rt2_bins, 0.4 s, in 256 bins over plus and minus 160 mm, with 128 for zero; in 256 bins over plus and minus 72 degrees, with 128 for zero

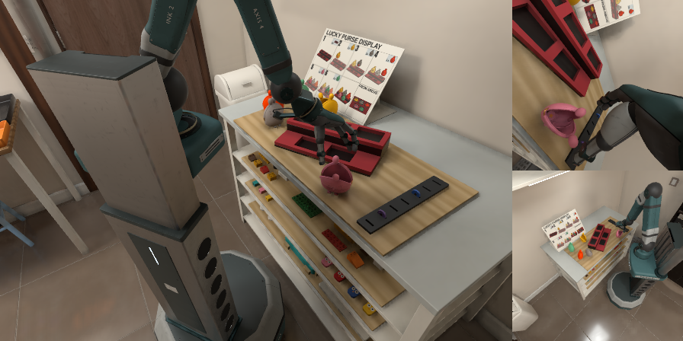R 222 -394 949, -29 -38 -88, 84 -53 -5, 95, tips 15 -8 124, 21 102 125, 4 101 125. Base. Camera -439 -507 1440, 67 38 -63, 42 -90 -9

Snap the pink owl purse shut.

0 128 129 87 128 128 129 4 128 128 128 128 128 128 128 128 128 128 128 128
